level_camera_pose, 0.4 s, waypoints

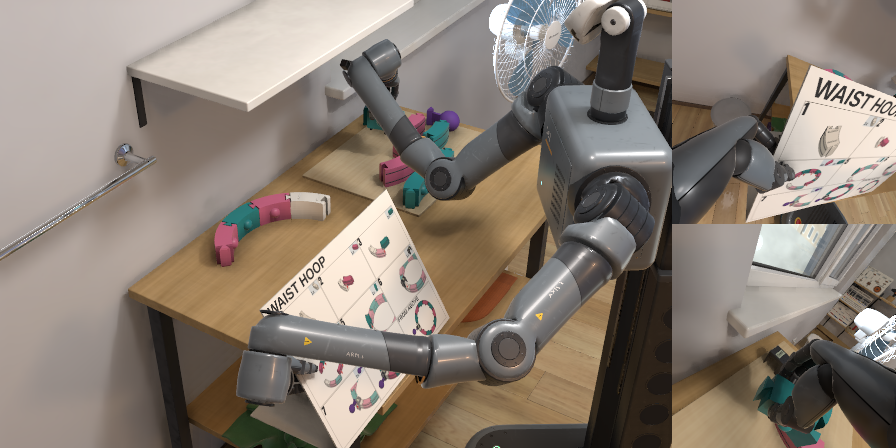R 80 1061 2051, -13 99 4, 29 0 96, 31, tips 17 21 124, 25 69 125, 6 69 125, -14 67 121. L -71 1057 1109, 67 50 55, 74 -51 -44, 0, tips 17 -39 124, 24 -52 125, 6 -53 124, -13 -54 121. Camera 1205, -1 57 82, 100 2 0
R520765763487599504529500596031t500500500i500500500m500500500r500500500 L482764527567550555574449456000t500500500i500500500m500500500r500500500

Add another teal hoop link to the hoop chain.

R500765749486599498485500599017t504535489i499482494m500490497r500495498 Lt507468484i498522490m500509495r499503499
